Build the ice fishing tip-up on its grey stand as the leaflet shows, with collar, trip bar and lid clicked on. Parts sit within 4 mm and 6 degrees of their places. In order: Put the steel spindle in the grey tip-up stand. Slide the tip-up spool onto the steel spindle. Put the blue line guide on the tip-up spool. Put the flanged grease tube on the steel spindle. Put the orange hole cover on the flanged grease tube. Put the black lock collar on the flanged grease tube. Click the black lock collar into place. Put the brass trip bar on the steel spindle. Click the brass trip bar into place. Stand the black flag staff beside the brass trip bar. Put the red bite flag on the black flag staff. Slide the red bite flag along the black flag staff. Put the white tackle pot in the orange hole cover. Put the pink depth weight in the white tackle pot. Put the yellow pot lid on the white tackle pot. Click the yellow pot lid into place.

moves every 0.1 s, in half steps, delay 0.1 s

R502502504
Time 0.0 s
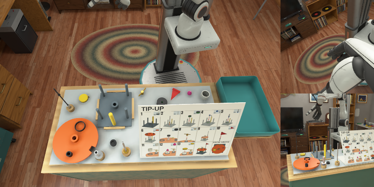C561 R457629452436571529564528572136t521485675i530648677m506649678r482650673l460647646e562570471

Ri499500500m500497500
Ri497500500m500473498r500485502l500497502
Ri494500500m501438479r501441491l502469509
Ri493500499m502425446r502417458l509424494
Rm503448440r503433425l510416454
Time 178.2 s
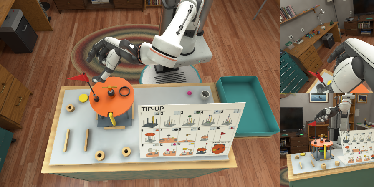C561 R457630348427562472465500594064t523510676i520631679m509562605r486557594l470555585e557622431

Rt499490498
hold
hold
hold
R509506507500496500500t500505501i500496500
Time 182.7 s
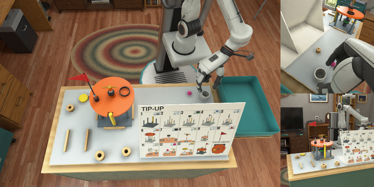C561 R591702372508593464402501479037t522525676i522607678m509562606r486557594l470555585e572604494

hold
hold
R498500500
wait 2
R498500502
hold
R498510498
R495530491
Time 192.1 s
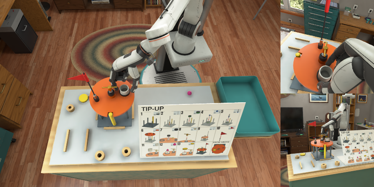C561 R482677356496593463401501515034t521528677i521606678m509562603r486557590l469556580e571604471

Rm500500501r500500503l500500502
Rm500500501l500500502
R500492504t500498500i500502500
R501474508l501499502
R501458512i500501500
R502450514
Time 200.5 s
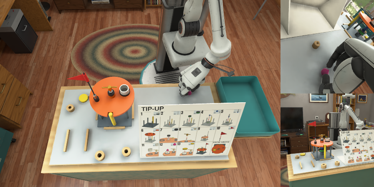C561 R569717373500600501415500448009t524544655i525589657m509561605r486557594l470555585e578603486

Rt500503500i501494500
Rt500504500i500494500
Rt500500499i500498499
Rt501510495i502490494m500500498r500500498l501500498
Rt503520490i504481488m500500495r500500496l501500496
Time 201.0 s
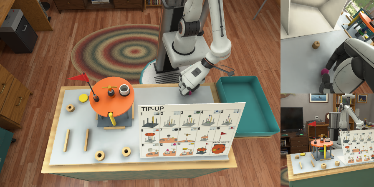C561 R569717373500600501415500448005t524546656i525583658m509561605r486557594l470555585e578603487

Rt504527485i506475483r500500496
Rm500500495r500500496l501501496
Rt504529485i506473483m500500495r500500496l501501496
Rr500501496
Rm500500496r500501496l500501497
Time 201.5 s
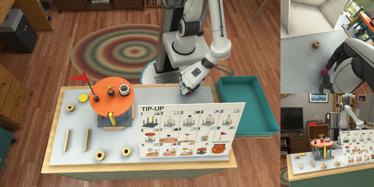C561 R569717373500600501415500448005t524546655i525582658m509562598r486557588l470556579e578603486

Ri506473482m500500496r500501496l500501497
hold
R498494502m500501496r499501497l500501497
R498484502
R498468502m500502498r499502498l500501498
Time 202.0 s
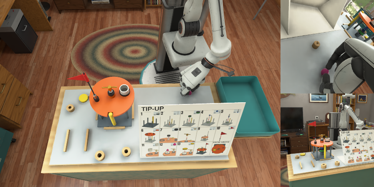C561 R569717373500600501415500448005t524546655i525582658m509562592r486558582l470558574e578603487

R496458502
R482456500500504500500
R463458496500510500500m500500499r500502499
R436460489500518500500
R416458486500524500500
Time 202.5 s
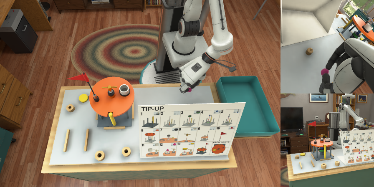C561 R564705372500600500412500452006t524546655i525582658m509564589r486561580l469559572e577603491

R403456483502528500500
R401456483500528502500
R401456483500528502500
R402456485500528502500
R404458485500528502500
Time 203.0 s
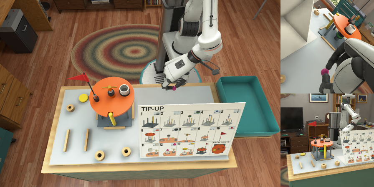C561 R541694368501600501404502474005t524546655i525582658m509564589r486561580l469559572e578603484

R403458483498528504500
R405458483498526504500
R412460486500524502500
R414462488500524502500
R420466487500522502500
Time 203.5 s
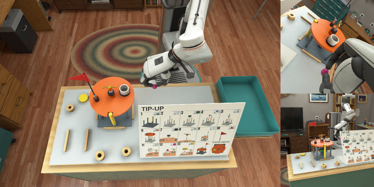C561 R515682363502600500400502499005t524546655i525582658m509564589r486561580l469559572e575603471

R426468488500522502500
R432470490500520502500
R434470490500518502500
R439472491498518502500
R443474493498516502500
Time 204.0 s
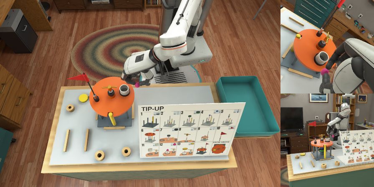C561 R495673359502600501402502519005t524546655i525582658m509564589r486561580l469559572e567607457

R449478494500514502500
R459488495500512502500
R471500497500508502500
R484516500500504500500
R490528501500502500500
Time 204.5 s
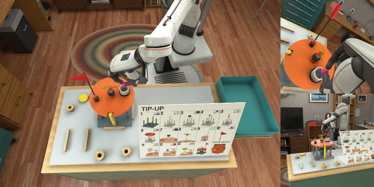C561 R482668357501600500405501531005t524546655i525582658m509564589r486561580l469559572e560612447

R496524502498502502500
hold
hold
hold
R503504506
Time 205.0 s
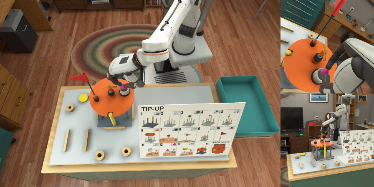C561 R481672357501600500405501532005t524546655i525582658m509564589r486561580l469559572e560612447

R505508505
R505512505
R502512504
R500512504
R500512504
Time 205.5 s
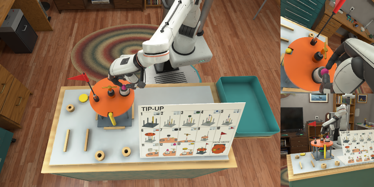C561 R481674357501600500405501532005t524546655i525582658m509564589r486561580l469559572e560612447

hold
hold
hold
hold
R500506504
R502510504
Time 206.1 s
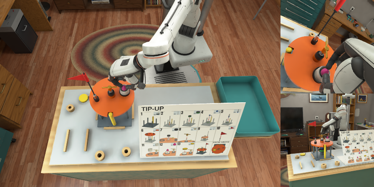C561 R481676357500600500405500532005t524546655i525582658m509564589r486561580l469559572e560612447

hold
hold
R500502504
hold
Rt503522489i504479488
Rt501508497i501492497
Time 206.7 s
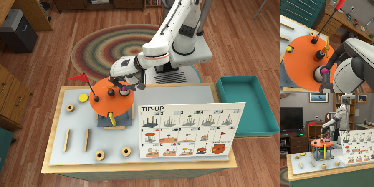C561 R481677357500600500405500532005t524546655i525582658m509564589r486561580l469559572e560612448

Rt500499500i499500500
Rt501498500i498501500
Rt500498500i499503500
Rt500497500i499504500
Rt500495500i498509500m500499503r500499502l500499502
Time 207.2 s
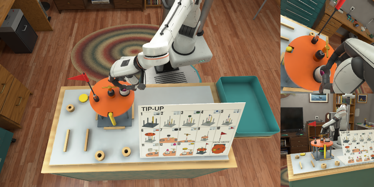C561 R481677357500600500405500532007t524544656i526583658m509564589r486561580l469559572e560612448

Rt500497499i498510499m500499508r500500505l501496504
Rt501500499i499509499m500498510r500498505l501498507
Rm500499510r500495506l501499505
Rt500501500m500500508r500497506l500500503
Ri500498500r500498505l500500502
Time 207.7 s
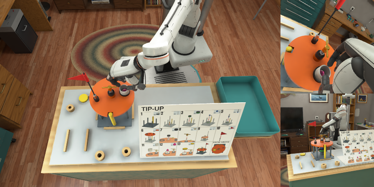C561 R481677357500600500405500532015t525542654i524595656m509561601r486557587l469556579e560612448

Ri501496500l501500502
Rm500500501r500500503l501500502
Ri500498500l501500502
R500498504t500499500i499501500r500501502l500500503
R500482504
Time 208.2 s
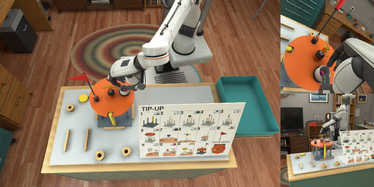C561 R481677357501600500405501532013t524542655i524592656m509562605r486556593l470556583e560612448

R500462504i500501500
R502450504
R502448504
R500458504
R500468504
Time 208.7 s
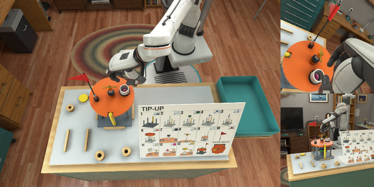C561 R481666357500600500405500532015t524541655i524593657m509562605r486557594l469556584e560612447

R500484504
hold
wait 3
Rt500496505i498506507
Rt500481517i496523519
Rt501464522i496542520
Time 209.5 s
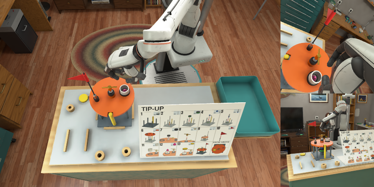C561 R481662357501600500405501532017t524540656i524595659m509562605r486557594l469556584e560612447

Rt499456514i500540510
Rt497464502i502528499
Rt497481497
hold
hold
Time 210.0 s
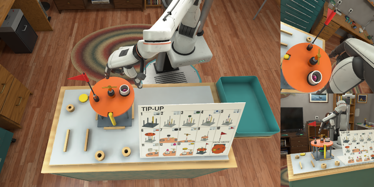C561 R481662357501600500405501532098t522485675i522648676m509562605r486557594l469556584e560612447

hold
R502502504498500500500t500508502i500491502
R503504506496502500500t500513502i500485502
R503504506494504503500t500515501i500484501
R503504506494504503500t500511500i500489500
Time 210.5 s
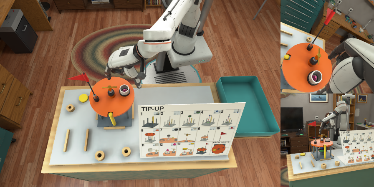C561 R481663358500600497406501534078t522497677i522633678m509562605r486557594l469556584e561612448

R503504506494502503500t500509500i500489500
R503504506494502503500t500511500i500488500
R503504506492502503500t500510500i500489500
R503504506492502503500t500509500i500489500
R503504508494504503500t500509500i500490500
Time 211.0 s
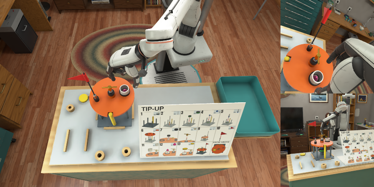C561 R482664358497600492406500535056t522512677i522617678m509562605r486557594l469556584e562610451

R503506506494504503500t500509500i500495500
R503504506494502503500t500509500i500496500
R503504508494502503500t500507499i500489499m500500499r500500499l501500499
R503504506494502503500t500499500i500499500m500500501r500500501l501500500
R503504506494504503500t500502500i500499500m500500501r500500501
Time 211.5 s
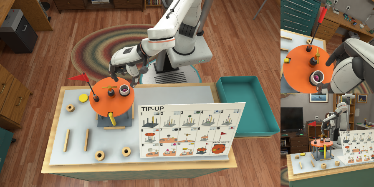C561 R482665358494599487407500538036t522525677i522603678m509562605r486557593l470556584e564608454

R503502506494504503500t500501500i500505500
R503504506494502503500
R503506506494502503500
R503504506492504503500
R503504506492504503500
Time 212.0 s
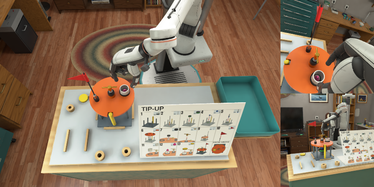C561 R482666359491598482409499541038t522525677i522608678m509562606r486557594l470556584e566607457

R503504506494502503500
R503504506494502503500
R501504506494502503500
R501504506494504503500
R500504504494504503500
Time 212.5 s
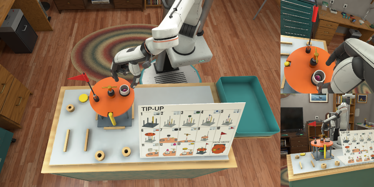C561 R483666359488596476410499543038t522525677i522608678m509562606r486557594l470556584e567606460

R503504506494502503500
R503504506494502503500
R503504506494502503500
R503506506494504503500
R503504506494504503500
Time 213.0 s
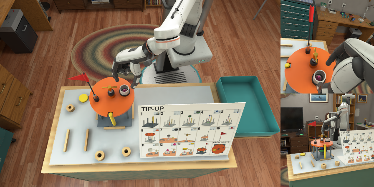C561 R483667359485594471411499546038t522525677i522608678m509562606r486557594l470556584e569605463

R503504506494502501500
R501504506494502501500
R501504506494502503500
hold
hold
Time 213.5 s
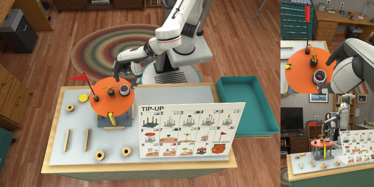C561 R483668359482593467412500547038t522525677i522608678m509562606r486557594l470556584e570605465

hold
R495522495
R493542489
R492548487
R495534491
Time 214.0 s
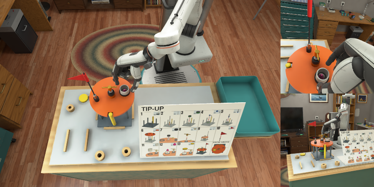C561 R482674357483593467412500547038t522525677i522608678m509562606r486557594l470556584e569605464

R498520498
hold
hold
Rt500503500i500498500
R500500502t500506500i500496500
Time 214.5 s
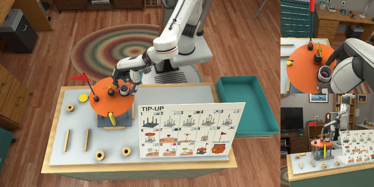C561 R482677356482593467412500547038t522525677i522608678m509562606r486557594l470556584e568606462

hold
Ri500496500
Ri500499500
Rt500506499i500495499m500500498r500501498l500500499
Rt500501500i499500500m499500500r499500500l500500501
Rt500505499i500495499m500500499r500500498l500500499
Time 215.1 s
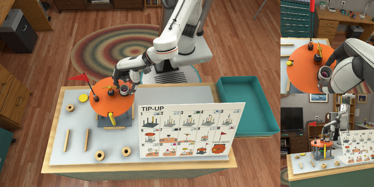C561 R482677356482593467412500547028t522533676i522602678m509562605r486557594l470556584e568606462

Rt500500501i500500501m500500501r500500501l500500501
Rt500503501i500497501
hold
Rt500505500i500495500
Rt500501499i500494499
Rt500504499i500495499r500500499l501500499
Rt501510498i501490498m500500496r500500496l501500497
Rt501517496i501486496m500499495l501500496
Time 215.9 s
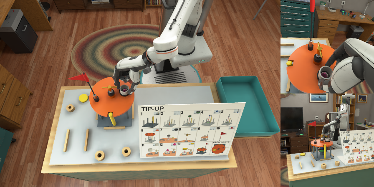C561 R482677356482593467412500547021t522537677i522597678m509562604r486557593l470556583e568606462

Ri502485496m500500495r500500496l501500496
Rt501516496m500500495r500500496l501501496
Rm500500495r500500496
Rm500500496r500501496l500501497
Rm500500496r500501496l500501497
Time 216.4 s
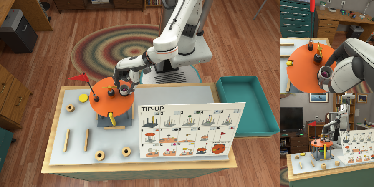C561 R482677356482593467412500547019t521538676i522597678m509561596r486557586l470557578e568606462

R500498504m500500496r499501496l500501497
R500486504m500501496r499501496l500501497
R500476504498500498500
R500476504494500497500m500502498r500502498l500501498
R499484506489500495500
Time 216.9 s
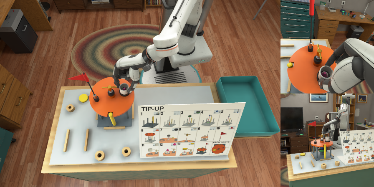C561 R482674356483592466412501547020t521538676i522597678m509562591r486558581l469559573e568606462

R499490506487500493500
R499490506487500493500m500501499r499502499
R499488506485500494500
R499490506485500492500
R499490506487500493500
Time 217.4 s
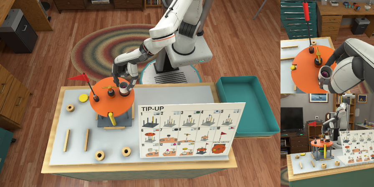C561 R482671356488588455412512547021t521538676i522597678m509564589r485561580l469559572e570604467

R499490506489500495500
R501494506492500497500
hold
hold
hold
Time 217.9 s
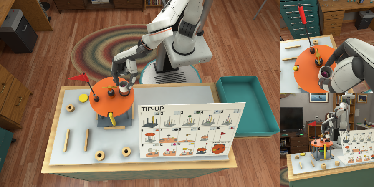C561 R482669356491585449413518546021t521538676i522597678m509564589r485561580l469559572e571604470

R499502506487500491500
R497504508476500487500
R499502506491500495500
R502498502511500507500
R504498498513500507500
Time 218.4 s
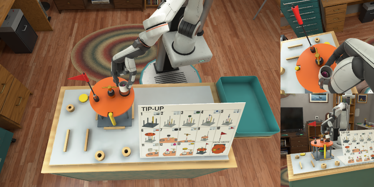C561 R482669356494583444414523544021t521538676i522597678m509564589r485561580l469559572e571604472

hold
hold
hold
R499502506485500494500
R497504508475500489500
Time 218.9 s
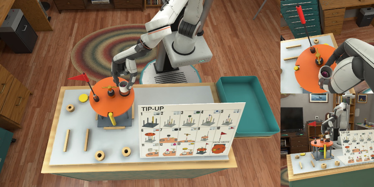C561 R482669356493583445413523545021t521538676i522597678m509564589r485561580l469559572e571604471

R499500508492500497500
R502498502515500506500
R504498498517500508500
hold
Rt503515497
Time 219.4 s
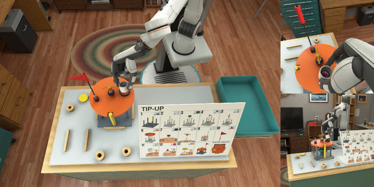C561 R482669356493583445413522545021t521538676i522597678m509564589r485561580l469559572e571604471

hold
R500502504498500498500
R499502506485500492500
R497502508477500489500
R499500506494500499500
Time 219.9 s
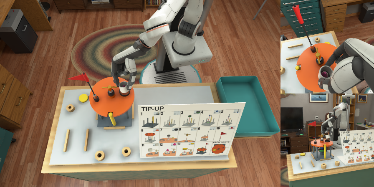C561 R482669356496579439414529543021t522538677i522597678m509564589r485561580l469559572e572603473

R502498500517500508500
R504498498519500510500
hold
R500498504
hold
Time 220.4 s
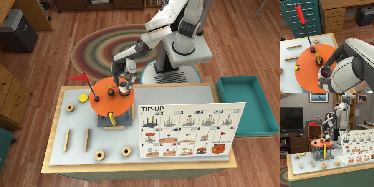C561 R482669356493583445413522545021t522538677i522597678m509564589r485561580l469559572e571604471

hold
R500504502504500502500
R500506502508500503500
R500506500508500503500
R500506502509500505500
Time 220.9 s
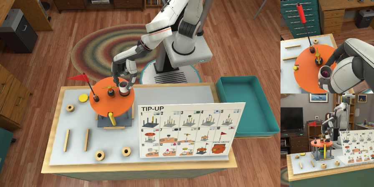C561 R482669356492585449413519546021t522538677i522597678m509564589r485561580l469559572e571604470

R502506502509500505500t500516496
R502506500509500505500
R500506500511500505500
R500506502511500505500
R502506502508500503500
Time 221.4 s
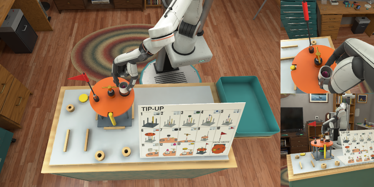C561 R481671356488589457412511547021t521538677i522597678m509564589r485561580l469559572e570604467

R502506502508500503500
R500508500511500505500
R500508502511500505500
R502506502509500505500
R502504502508500503500
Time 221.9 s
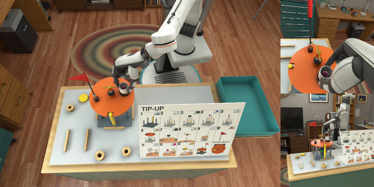C561 R481673356484592465412503548021t521538677i522597678m509564589r485561580l469559572e568605463

R502504502
R500502502t502515496
hold
hold
R500506504
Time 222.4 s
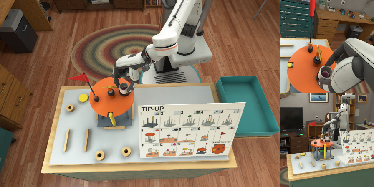C561 R482674356484593468412501548021t521538676i522597678m509564589r485561580l469559572e568606461

R500512502
R500516502500500502500
R500514502
R500512504
R500512504
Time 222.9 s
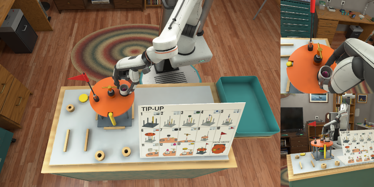C561 R481677356483593468412500548021t521538676i522597678m509564589r485561580l469559572e568606461

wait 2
Rt502512498i501489498
Rt500504499i500496499
Rt500499500i500501500
Rt500499500i500501500
Rt500498500i500502500
Rt500498500i500502500
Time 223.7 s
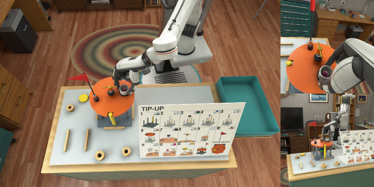C561 R481678356483593468412500548024t522536677i522599678m509564589r485561580l469559572e568606461

Rt500493500i500505500m500499503r500499502l500499502
Rt500492500i500506500m500499508r500498506l500500504
Ri500504500m500499508r500499504l501497507
Rm500500509r500498509l501498504
Rm500499507l502497505
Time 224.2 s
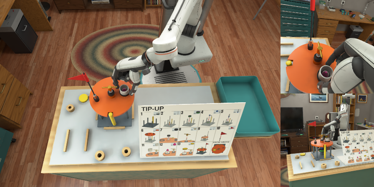C561 R481678356483593468412500548035t521528676i522606678m509563597r485559585l469557578e568606461

Rm500499506r500499506l501498504
Rm500499504r500500503
Rr500500502l500500502
Rl500501502
R501498506t500498500i500502500
R505476511
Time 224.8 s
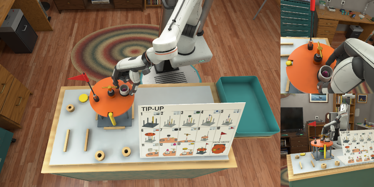C561 R481678356483593468412500548034t522528677i522606678m509562605r486557593l469555584e568606461

R508454519t500497500i500502500
R509442525500498500500t500496500i500504500l501500500
R503450524502494500500t500496500
R488470518502488500500
R471494511502482500500
